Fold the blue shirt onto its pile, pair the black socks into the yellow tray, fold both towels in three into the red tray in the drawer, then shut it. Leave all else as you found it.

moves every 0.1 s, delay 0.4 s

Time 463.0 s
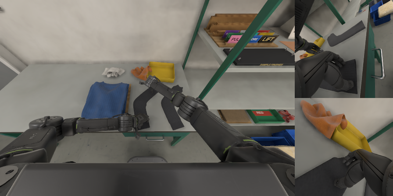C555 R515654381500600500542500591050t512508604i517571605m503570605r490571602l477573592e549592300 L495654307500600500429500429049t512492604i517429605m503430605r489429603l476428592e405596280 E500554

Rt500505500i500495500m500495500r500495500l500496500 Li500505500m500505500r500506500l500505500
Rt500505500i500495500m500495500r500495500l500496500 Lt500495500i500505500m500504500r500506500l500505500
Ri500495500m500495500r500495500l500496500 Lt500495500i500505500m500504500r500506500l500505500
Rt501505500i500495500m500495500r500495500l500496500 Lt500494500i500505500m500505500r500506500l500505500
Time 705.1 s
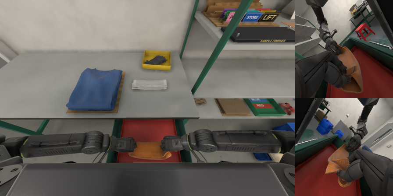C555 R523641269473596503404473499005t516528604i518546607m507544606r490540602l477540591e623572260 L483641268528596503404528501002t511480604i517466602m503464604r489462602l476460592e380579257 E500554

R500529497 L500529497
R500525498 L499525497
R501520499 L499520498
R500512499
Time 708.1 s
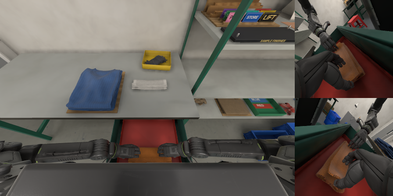C555 R527660265489599503401489499053t512506604i517572605m504572605r490572602l476574592e620583257 L479660264511599504401511500052t513493605i517429605m503428605r490428603l477426592e384589254 E500554

hold
hold
R502495500 L499495500
R503491501 L499491500500500499500
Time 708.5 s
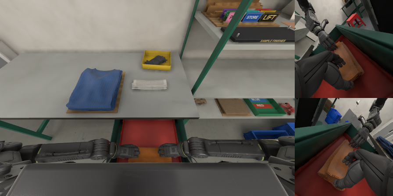C555 R528660265493600503400493500053t512506604i517572605m504572605r490572602l476574592e620583257 L478660264508600503400508500052t513493605i517429605m503428605r490428603l477426592e384589255 E500554

R505487502500500501500 L498488500
R505487502 L498488500
L499491500500500499500
hold
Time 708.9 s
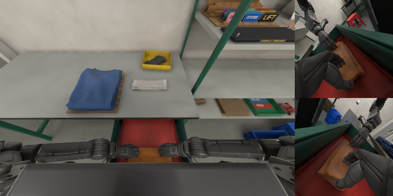C555 R528660265493600503400493500053t512506604i517572605m504572605r490572602l476574592e620583257 L478660264507600503400507500052t513493605i517429605m503428605r490428603l477426592e384589255 E500554

R501498500 L500498499
hold
hold
hold
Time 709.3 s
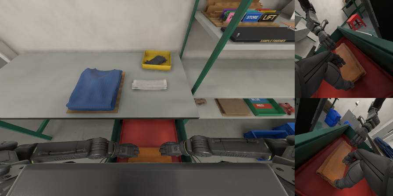C555 R530656266492600503400492500053t512506604i517572605m504572605r490572602l476574592e622580257 L478656264508600503400508500052t513493605i517429605m503428605r490428603l477426592e383587255 E500554

R500494504501499501500t500499500i500501500m500501500r500502500l501501500 L500493504501500499500t500503500i500497500m500498500r500498500l500498499
R501486509501499502500 L500486510
R501476518500500503500 L500476518500500498500t500502500
R501469524500500503500 L500469524500500497500
R500466529500500503500l500501500 L501465529500500497500l500501501
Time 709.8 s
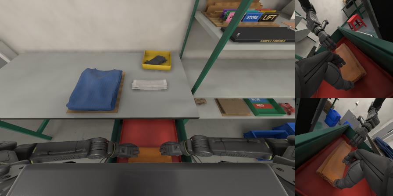C555 R530655266492600503400492500053t512506604i517572605m504572605r490572602l476574592e622579257 L478656264509600503400509500052t513493605i517429605m503428605r490428603l477426592e383586254 E500554

R500464531501500503500 L501464531501500497500
R499465532501500503500 L501465533501500497500
R499466534 L501465534501500497500l500499500
R498467535501500502500 L501467535501500497500
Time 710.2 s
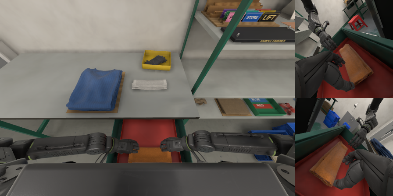C555 R530649271489599503401489500054t512506604i517573605m504573605r490574602l477574592e623575258 L478649270511599503401511500057t513495605i517426605m503426605r490426603l477424591e382583257 E500554

R498468537502500502500 L501469536
R499469538502500503500e496486514 L501470538502500498500
R499470539 L501470539502500498500
R499472541501500502500 L501472541502500498500
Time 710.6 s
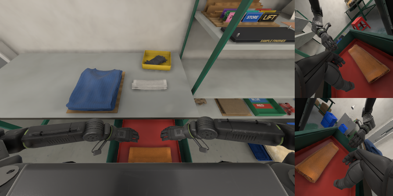C555 R530637282486599504401486499054t512506604i517573605m504573605r490574602l477575592e624568261 L478637281514599504401514501057t513495605i517426605m503426605r490426603l477425592e381577262 E500554

R499475542501500502500 L500475542501500498500
R499482543501500502500 L500481543501500498500
R500488543502500502500 L500488543501500498500e510497520
R500493544 L500493545502500499500
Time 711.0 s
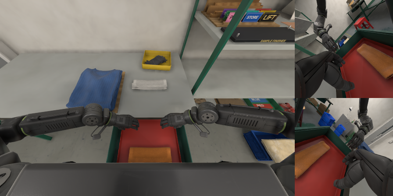C555 R530628293484599505401484499054t512506604i517573605m504573605r490574602l477575592e623564265 L478628292516599505401516501057t513495605i517426605m503426605r490426603l477424591e381572267 E500554

R500496545 L500496545
R500498546502500500500 L501498546502500500500
R500498548e482504525 L500499547
R500499548e481503525 L500498548502500500500
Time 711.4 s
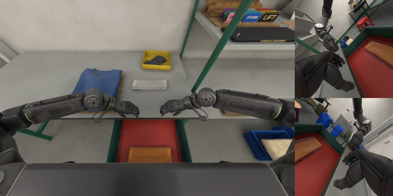C555 R530620308482598506402482499054t512506604i517573605m504573605r490574602l477575592e621563271 L479620306518598506402518501057t513495605i517426605m503426605r490426603l477424591e384571273 E500554

R500498548502500500500e480502525 L500498548502499500500
R500499548 L500498548
R500499548 L500499548502499500500
R500499548502501500500 L500500548502500500500
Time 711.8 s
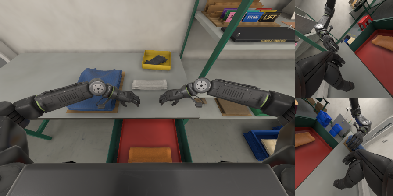C555 R530619325481598508402481498054t512506604i517573605m504573605r490574602l477575592e616564278 L479619324519598507402519502057t513495605i517426605m503426605r490426603l477424591e389572280 E500554

R500500547 L500500547
R501502547 L501502547
R501505546 L500504547e534501525
R501507546 L501507547e538500525
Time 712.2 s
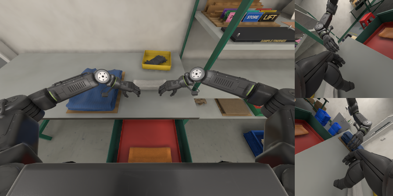C555 R530619342481598509402481498054t512506604i517573605m504573605r490574602l477575592e609566287 L479619340519598509402519502057t513495605i517426605m503426605r490426603l477424591e396573287 E500554

R500509545 L500509545
R500508538 L500508538
R500507529 L500507529
R500504517 L500504517
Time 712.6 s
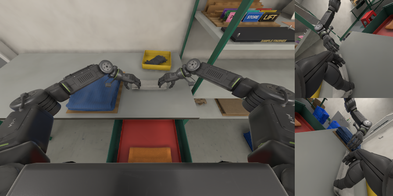C555 R530619356481598510402481498054t512506604i517573605m504573605r490574602l477575592e599568295 L479619355519598509402519502057t513495605i517426605m503426605r490426603l477424591e406575295 E500554

hold
hold
hold
hold
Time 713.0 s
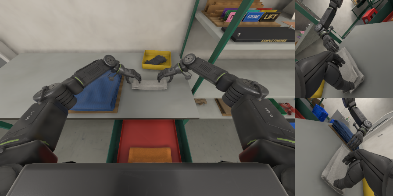C555 R530622372480598509402480498054t512506604i517573605m504573605r490574602l477575592e585570302 L479622370520598509402519502057t513495605i517426605m503426605r490426603l477424591e419575302 E500554

R500502499 L500502499
R500504499 L500504499
R499507499499500500500 L500507499
R499510498 L500510499499500500500
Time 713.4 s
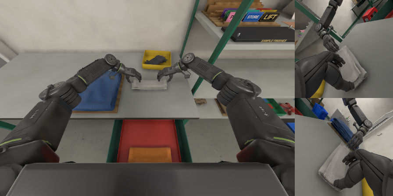C555 R530623374481598510402481498054t512506604i517573605m504573605r490574602l477575592e582571303 L479623373519598510402519502057t513495605i517426605m503426605r490426603l477424591e421575303 E500554

R499511498 L500511498
R499512498499500500500 L500512498499500500500
R499512498 L500512498
R499512498e489502503 L500512498
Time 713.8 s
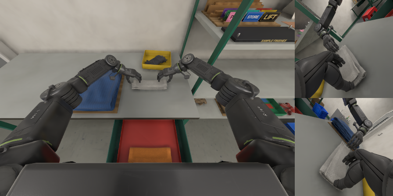C555 R530625375481598510402481498054t512506604i517573605m504573605r490574602l477575592e582571304 L479625373519598510402519502057t513495605i517426605m503426605r490426603l477424591e422575303 E500554

R499510498 L500510499
R500507499 L501508499
hold
R500504499
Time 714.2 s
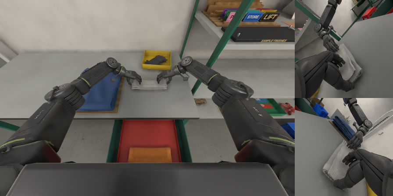C555 R530628374481598509402481498054t512506604i517573605m504573605r490574602l477575592e579573304 L479628373519598509402519502057t513495605i517426605m503426605r490426603l477424591e424577303 E500554

R499503499
Rt501500501
hold
Lt501499500
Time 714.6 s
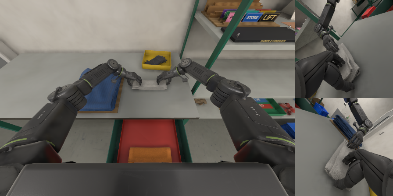C555 R530631375481598509402481499054t512506604i517573605m504573605r490574602l477575592e577574305 L480631373519598509402519502057t512496604i517426605m503426605r490426603l477424591e425578304 E500554

R499503499t501505500i500494500m500495500r500495500l500496500 Lt501494500i500505500m500505500r500504500l500505500
R497503499500500502500t501504500 L502503499500500498500l500505500
R496503499m500495500r500495500l500496500 L503503499500500497500i500505500m500505500r500504500l500504500
R495503499500500503500t500505500i500495500m500495500r500495500l500496500 L504503499500500496500i500505500m500505500r500505500l500500499
R495503499500499503500i500495500m500495500r500495500l500495500 L504504499t501494500i500505500m500505500r500505500l499498499
R495504499500499504500i500495500m500495500r500495500 L505504499499500496500i500505500m500505500r500505500l499498498
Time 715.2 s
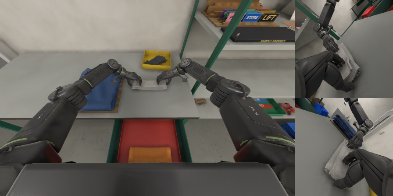C555 R530631375481598509402481499053t512506605i517572605m504572605r490573602l477574592e577574305 L479631373518598509402518502057t512496604i517426605m503427605r490426603l477425592e426578304 E500554

R495504499t501506500i500495500m500495500r500495500l500496500 L505504499t500493501i500505500m500505500r500505500
R495504499500500504500i500495500m500495500r500495500l500496500 L505504499500500496500i500505500m500505500r500506500
R494504499i500495500m500495500r500495500l500496500 L505504499500500496500i500505500m500505500r500506499l500502499
R494504499499500504500t501507500i500495500m500495500r500495500l500496500 L505505499500500496500i500505500m500506500r500506499l500505500
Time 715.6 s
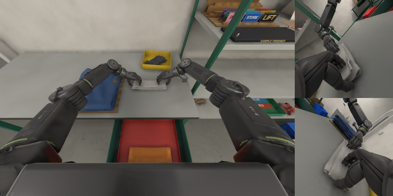C555 R529631375480598509402480499048t512506604i517566605m504567605r490567602l477569592e577574305 L480631373520598509402520501050t512495604i517432605m503433605r490432603l478432593e426579304 E500554

R494504499499500504500i500495500m500495500r500495500l500496500 L506505499t501495500i500505500m500506500r500506500l500506500
R495504499499500504500i500495500m500495500r500495500l500495500 L505506499500501496500i500505500m500506500l500506500
R495504499t502507501i500495500m500495500r500495500l500495500 L505506499t502495500i500506500m500506500r500504500l500505500
Rt502507501i500495500m500495500r500495500l500495500 Lt501494500i500506500m500506500r500505500l500505500
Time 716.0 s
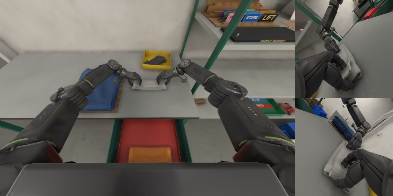C555 R527631376477597509403477498040t511507604i517560605m504561605r490560602l477563592e576575306 L482631374523597509403523501044t511495605i517438605m503439606r490439602l477430591e427579304 E500554

R497504499500500502500i500494500m500494500r500495500l500495500 L502506499i500506500m500506499r500505500l500505500
Rt502507500i500494500m500494500r500495500l500495500 Li500506499m500507499r500505500l500505500
R499505499t502508500i500493500m500494500r500495500l500495500 Lt501492500i500507499m500506499r500505500l500505500
Rt502508500i500492499m500493499r500495500l500495500 Li500506500m501505500r500505500l500505500
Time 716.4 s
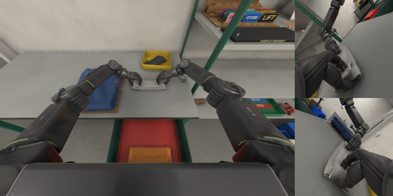C555 R526631376474596508403474499033t511509604i517555606m504555606r490554602l477558592e574575306 L483631374526596509403526502037t511494604i517443606m503446606r490445602l477438592e427580304 E500554

Rt501509500i500491499m500492499r500495500l500494500 Lt501491500i500505500m501506500r500505500l500505500
Rt501509500m500492499r500494500l500494500 Lt502491501i500507500m500506500r500506500l500505500
Rt501510499i500496498m500497498r500494499l500494500 L501505499t502491500i500508499m500507499r500506500l500505500
Rt501508500r500493499l500494500 Lt502491500i500509498m500508498r500506500l500505500
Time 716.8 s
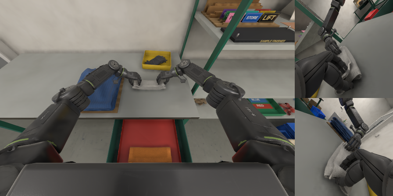C555 R526631376473596509404473498027t511512605i517551606m504551606r490549602l477552592e574576306 L483631374526596509403526502032t511494604i517449606m503452605r490450602l477443592e428580305 E500554

Rt502519496i499487496m500491496 Lt501489500i500509497m500503498l500505500
Rt504530491i498480493m501487495 Li500505499l500505500
Rt505538484i498474489m501485494 Lt501490499i499507498m501505498l500507500
Ri497476488m501485493r502493497 Lt503477494i498515494m501510496
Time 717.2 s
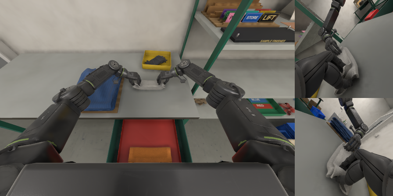C555 R525631375473596509404473498019t511516605i518547607m503548607r489544603l476545592e574576306 L484631374527596509404527502022t511488605i518453607m503455607r490458603l477450592e428580304 E500554

Rt504535484i496477488 Lt504466488i497522490m502514494l501504500
Rm500486493 Lt505465485i498524488m502515492
Ri497475488m501485493 Lm503514493
Rt504534485 Lt505467486i497523488
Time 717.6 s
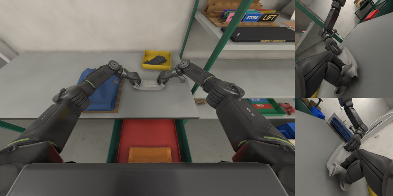C555 R525631375472596509404472498010t513522604i519544606m504546607r489541603l476540592e574576305 L484631373527596509404527502016t511484605i518454607m503456606r490462603l476456592e428580304 E500554

Rt504534484
Rt504536484m500484493 Lt504467485
Lt504467485
Rm500484492
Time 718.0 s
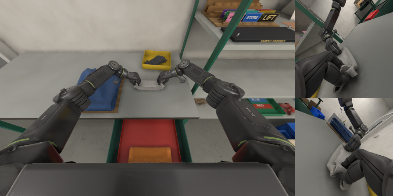C555 R525631375472596509404472498009t513524604i518546607m505545607r489540603l476540592e574576305 L484631373528596509404528502007t512477604i518456606m502458607r490462603l477460592e428581304 E500554

hold
R502503500t505537483 L499503499
R501501499 L499501498
R501497499500500499500 L500497498
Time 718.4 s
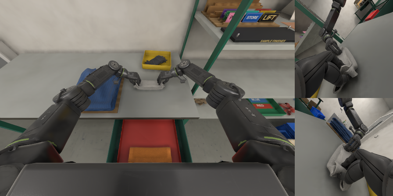C555 R525631375472596509404472498008t512523604i518545606m503544607r489539603l476540592e575576305 L484631374528596509404528502006t512476604i518456606m502458607r489461603l477460592e428581304 E500554

R500493499 L500493498
R499488498 L500489498
R499485497 L500485497t504467485
R500484495500499500500i497476488 L500484496
R500483494 L500484495e493491501
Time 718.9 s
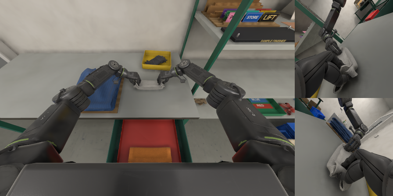C555 R525630375472596509404472498008t512523604i518545606m504544608r489539603l476540592e575576305 L484630373528596509404528502006t512476604i518456606m502458607r489461603l477460592e428580304 E500554

R500484493 L499485494
R500485492 L499485492
R499487492 L499486492
R500488492 L500488493
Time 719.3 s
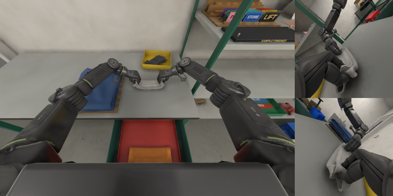C555 R524626374473596508404473498008t512523604i518544606m504543608r490539603l476540592e578574304 L484626372527596509404527502006t512476604i518457606m502458607r489461603l477460592e425579303 E500554

R500492494 L500492495
R500495496
hold
L500499498
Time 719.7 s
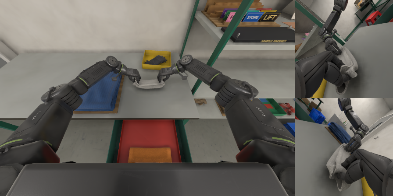C555 R524622372473596508404473497008t512523604i518544606m504543608r490539602l476540592e582572303 L484622370527596509404527502006t512476604i518457606m502458607r489461603l477460592e421577302 E500554

hold
hold
hold
R500498493 L499498494
